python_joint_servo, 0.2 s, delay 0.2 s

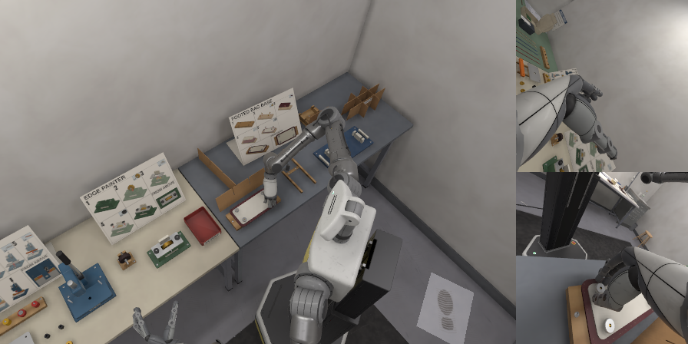R joints 46 78 -80 121 107 -45 -79, 393 -305 46, 2 0 -100, -39 92 -1, 25, tips 15 30 134, 26 71 136, 7 71 135, -11 44 70. L joints -20 56 29 134 64 -18 103, 508 451 488, 57 -81 17, -82 -57 2, 104, tips 9 10 133, 25 -112 135, 7 -113 135, -11 -113 131. Torso joints 807. Base. Camera 146 596 1735, 19 -51 -84, -91 -41 4
right.servo_j([0.803, 1.365, -1.399, 2.118, 1.866, -0.792, -1.386])
right.gripper.move(0.025)
right.move_thumb(0.015, 0.030, 0.134)
right.move_index(0.026, 0.071, 0.136)
right.move_middle(0.007, 0.071, 0.135)
right.move_ring(-0.011, 0.044, 0.070)
left.servo_j([-0.357, 0.979, 0.507, 2.340, 1.119, -0.308, 1.794])
left.gripper.move(0.104)
left.move_thumb(0.009, 0.010, 0.133)
left.move_index(0.025, -0.112, 0.135)
left.move_middle(0.007, -0.113, 0.135)
left.move_ring(-0.011, -0.113, 0.131)
torso.move(0.807)
base.move(0.000, 0.000, 0.000)

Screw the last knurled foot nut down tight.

right.servo_j([0.938, 1.159, -1.448, 2.033, 1.820, -1.329, -1.951])
right.gripper.move(0.024)
right.move_thumb(0.015, 0.030, 0.135)
right.move_ring(-0.011, 0.044, 0.071)
left.servo_j([-0.360, 0.979, 0.507, 2.341, 1.121, -0.306, 1.792])
